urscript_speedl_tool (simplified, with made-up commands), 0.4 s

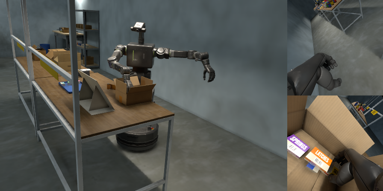R -95 654 1885, -14 99 1, 56 9 -82, 39, tips 15 17 125, 21 72 125, 4 71 125, -12 70 122, -28 68 109. L 600 512 2018, -4 100 7, -50 -7 86, 40, tips 15 -19 124, 21 -74 126, 4 -75 125, -13 -75 121, -27 -77 109. Base. Camera 1491, 2 32 95, 100 -5 0

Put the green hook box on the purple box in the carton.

right: speedl(in_tool([-0.011, -0.008, -0.099, 0.00, 0.00, 0.00]), a=5)
right: rq_move(87)
right: set_thumb([0.000, -0.026, 0.000])
right: set_index([0.001, 0.035, 0.000])
right: set_middle([0.000, 0.036, 0.000])
right: set_ring([-0.001, 0.039, 0.000])
right: set_little([0.000, 0.042, 0.000])
left: speedl(in_tool([0.000, 0.000, 0.000, 0.00, 0.00, 0.00]), a=5)
left: rq_move(148)
left: set_thumb([0.000, 0.000, 0.000])
left: set_index([0.000, 0.000, 0.000])
left: set_middle([0.000, 0.000, 0.000])
left: set_ring([0.000, 0.000, 0.000])
left: set_little([0.000, 0.000, 0.000])
set_base([0.000, 0.000, 0.000])
